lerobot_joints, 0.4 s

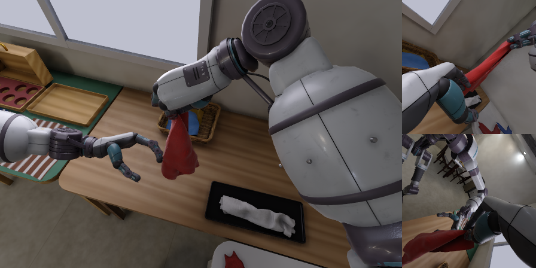R joints 122 38 -70 91 132 -81 -85, 695 -20 442, 21 38 -90, -72 68 11, 0, tips 19 47 154, 30 62 155, 6 61 155. L joints 104 64 -99 120 27 8 127, 623 44 225, -21 -95 -22, -98 22 0, 68, tips 21 -14 153, 30 -102 154, 5 -102 155. Torso joints 409. Base. Camera 447 -191 777, 54 22 -81, 46 -89 7
{"right_j1.pos": 121.7, "right_j2.pos": 38.1, "right_j3.pos": -70.3, "right_j4.pos": 91.4, "right_j5.pos": 132.2, "right_j6.pos": -80.8, "right_j7.pos": -85.2, "right_grip.pos": 0, "right_thumb_x.pos": 19.2, "right_thumb_y.pos": 47.2, "right_thumb_z.pos": 154.3, "right_index_x.pos": 30.3, "right_index_y.pos": 62.2, "right_index_z.pos": 154.8, "right_middle_x.pos": 6.0, "right_middle_y.pos": 61.0, "right_middle_z.pos": 154.6, "left_j1.pos": 104.4, "left_j2.pos": 64.2, "left_j3.pos": -98.7, "left_j4.pos": 119.9, "left_j5.pos": 26.7, "left_j6.pos": 8.5, "left_j7.pos": 126.9, "left_grip.pos": 57, "left_thumb_x.pos": 20.9, "left_thumb_y.pos": -14.0, "left_thumb_z.pos": 152.8, "left_index_x.pos": 29.7, "left_index_y.pos": -101.8, "left_index_z.pos": 154.4, "left_middle_x.pos": 5.4, "left_middle_y.pos": -102.2, "left_middle_z.pos": 154.6, "t1.pos": 409.2, "forward.pos": 0.0, "left.pos": 0.0, "turn_left.pos": 0.0}

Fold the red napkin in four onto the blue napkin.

{"right_j1.pos": 121.7, "right_j2.pos": 38.1, "right_j3.pos": -70.3, "right_j4.pos": 91.4, "right_j5.pos": 132.2, "right_j6.pos": -80.8, "right_j7.pos": -85.2, "right_grip.pos": 0, "right_thumb_x.pos": 22.0, "right_thumb_y.pos": 59.0, "right_thumb_z.pos": 150.7, "right_index_x.pos": 29.2, "right_index_y.pos": 55.7, "right_index_z.pos": 152.5, "right_middle_x.pos": 5.6, "right_middle_y.pos": 58.0, "right_middle_z.pos": 152.8, "left_j1.pos": 104.4, "left_j2.pos": 64.2, "left_j3.pos": -98.7, "left_j4.pos": 119.9, "left_j5.pos": 26.7, "left_j6.pos": 8.5, "left_j7.pos": 126.9, "left_grip.pos": 57, "left_thumb_x.pos": 21.1, "left_thumb_y.pos": -14.5, "left_thumb_z.pos": 152.8, "left_index_x.pos": 29.7, "left_index_y.pos": -101.4, "left_index_z.pos": 154.4, "left_middle_x.pos": 5.4, "left_middle_y.pos": -101.8, "left_middle_z.pos": 154.6, "t1.pos": 409.2, "forward.pos": -0.1, "left.pos": 0.0, "turn_left.pos": 0.0}
